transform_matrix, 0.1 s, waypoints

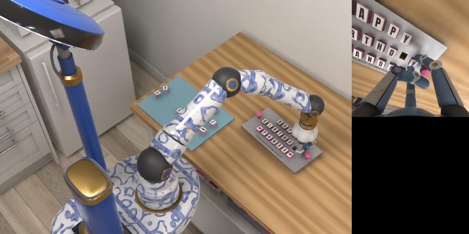R 598 -177 40, 2 5 -100, -9 -99 -5, 28, tips 0 29 102, 15 10 151, -16 10 152. Base. Camera -415 -717 1513, 40 50 -76, 75 -66 -5
matrix: 0.996 -0.092 0.022 0.598 -0.093 -0.995 0.048 -0.177 0.017 -0.049 -0.999 0.040; gripper: 0.028; thumb: 0.000 0.029 0.102; index: 0.015 0.010 0.151; middle: -0.016 0.010 0.152
base: 0.000 0.000 0.000

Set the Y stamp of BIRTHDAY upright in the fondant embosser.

matrix: 0.996 -0.091 0.017 0.598 -0.092 -0.995 0.046 -0.177 0.013 -0.047 -0.999 0.040; gripper: 0.034; thumb: 0.000 0.028 0.102; index: 0.020 0.012 0.150; middle: -0.021 0.013 0.151
